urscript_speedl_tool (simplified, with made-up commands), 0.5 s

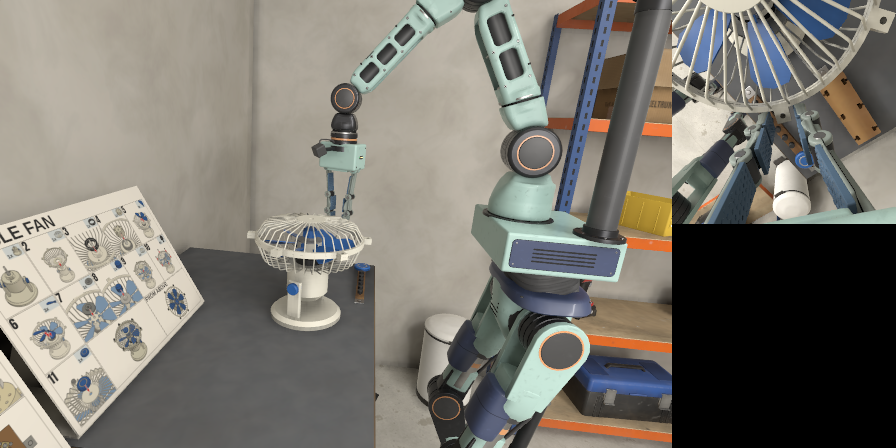R 23 246 977, 0 100 0, -89 1 46, 26. Base. Camera 449, 2 26 97, 100 -7 0

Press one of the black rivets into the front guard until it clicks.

speedl(in_tool([-0.031, -0.008, -0.029, 0.00, 0.00, 0.00]), a=5)
rq_move(207)
set_base([0.000, 0.000, 0.000])
